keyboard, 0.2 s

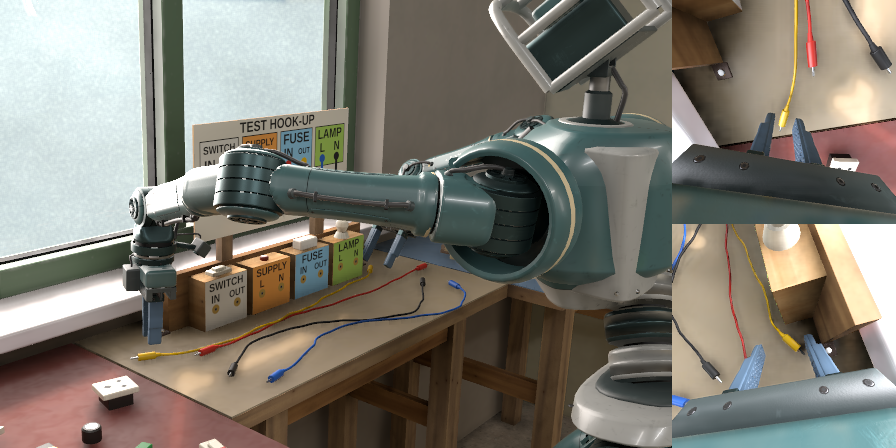R 107 523 1707, -40 82 -42, -73 -1 68, 56. L -280 509 1219, -4 100 -2, 43 0 -90, 26. Base. Camera 554, 1 25 97, 100 -3 0

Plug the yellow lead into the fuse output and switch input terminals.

R> a4 f11 s4
